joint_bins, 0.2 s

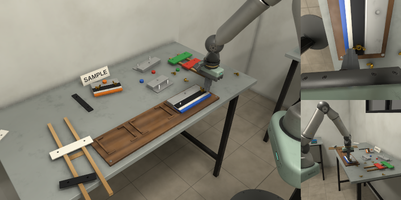R joints 60 28 33 123 -26 35 -60, 393 -224 62, 1 -1 -100, 77 -63 1, 0. Torso joints 536. Camera 480 813 768, 13 -78 -61, -99 -17 0

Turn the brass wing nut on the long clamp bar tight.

123 132 134 123 123 132 141 1 128
